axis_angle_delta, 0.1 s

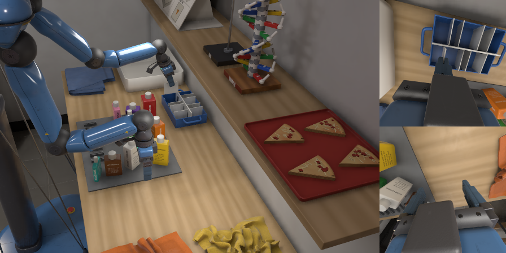R 439 -299 152, 0 0 -100, 0 -100 0, 94. L 688 320 143, 29 2 -96, 8 -100 0, 2. Base. Camera 282 -1353 1133, 24 77 -59, 96 -27 4

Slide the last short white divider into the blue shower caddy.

right position: 0.0 0.0 0.0
left position: 0.0 0.0 -0.2; gripper: 0.0
base: 0.0 0.0 0.0
